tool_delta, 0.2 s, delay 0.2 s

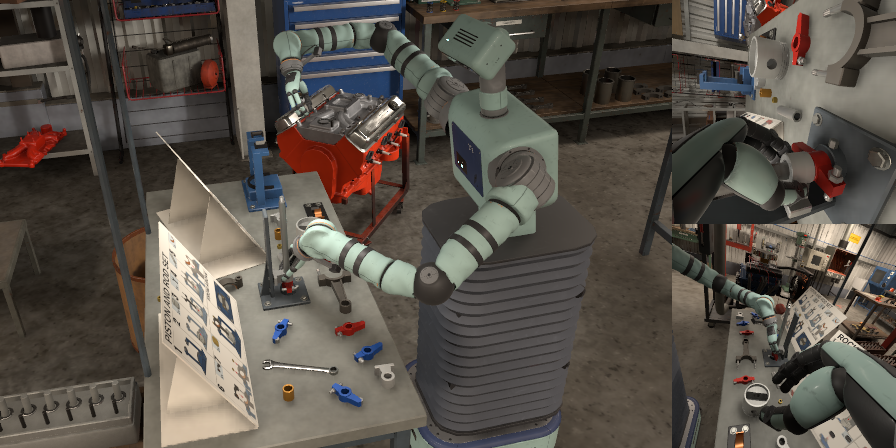R -95 737 1781, 44 88 -18, -37 0 -93, 25, tips 13 20 105, 20 58 105, 6 58 106. L -149 1010 1387, -55 83 -9, 10 -3 -99, 19, tips 13 -21 105, 20 -54 105, 5 -50 105. Base. Camera 1074, -1 53 85, 100 2 0

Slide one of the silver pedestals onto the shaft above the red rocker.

R500500500500500500501t500500500i500501500 L502499502500500500504t500502500i501497500m500497500
